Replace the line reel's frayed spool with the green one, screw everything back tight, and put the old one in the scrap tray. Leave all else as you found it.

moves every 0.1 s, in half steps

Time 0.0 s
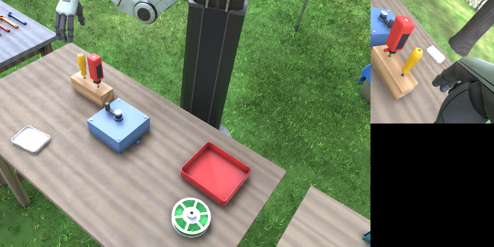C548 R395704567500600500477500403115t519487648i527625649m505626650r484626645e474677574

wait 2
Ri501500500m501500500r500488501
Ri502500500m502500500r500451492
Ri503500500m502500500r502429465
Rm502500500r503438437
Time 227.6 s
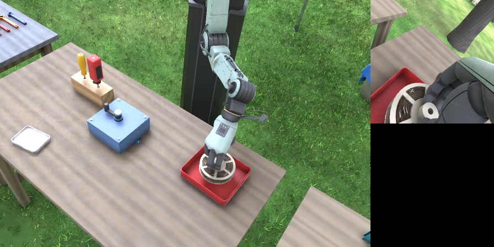C548 R546734422500600500446500416023t520535648i531576650m508576650r486551567e543687533

R500546502
R500536500
R500524502498500498500
R500516500t500513497i499493498m500493498
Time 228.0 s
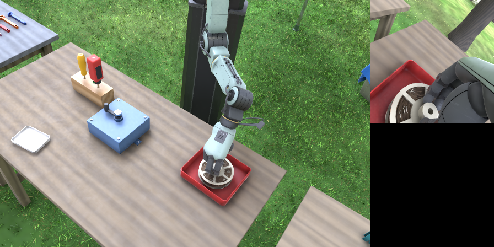C548 R546741422501600499446500416023t520535648i531576650m508576650r486551567e543687534

R500510502500500500500t500504499i500497499m500498499
R500504500t500499500i500501500m500501500
hold
Ri500501500m500501500
Rt500500499i500501500m500501500
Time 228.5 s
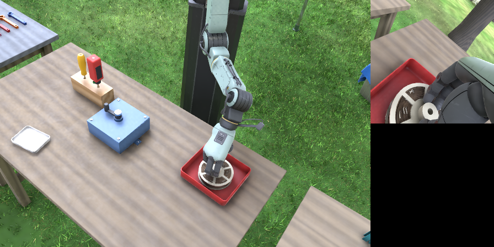C548 R546742422501600500446500416027t520532648i532578650m508578650r486551567e543687534

Rt500498500i500503500m500503500
Rt500493500i499509500m500509500r500499504
Rt500489501i499511500m500511500r500497507
Ri499510500m500509500r500498509
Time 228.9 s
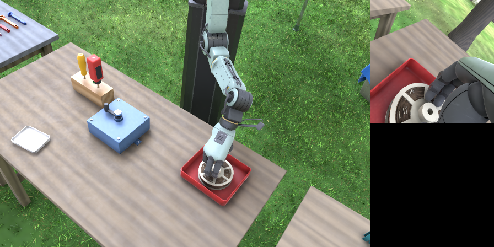C548 R546742422501600500446500416044t520525648i531587650m508588650r486549572e543687534

Rt500495500i500505500m500505500r500499507
Rr500500505
Rr500500503
Rr500500502
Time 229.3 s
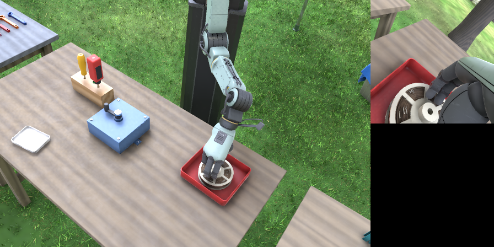C548 R546742422501600500446500416050t520522648i531590650m508591650r486549579e543687534

R500496502
R500462504
R499420510
R498400524
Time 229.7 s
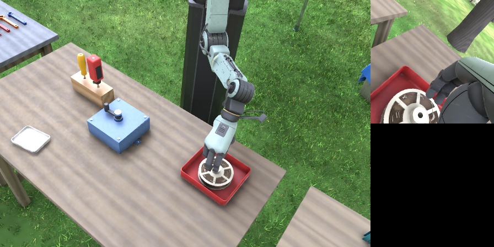C548 R546731423501600499446500416050t520522648i531591650m508591650r486549579e543687535

R497400538
R499404550
R498410554
R497442538
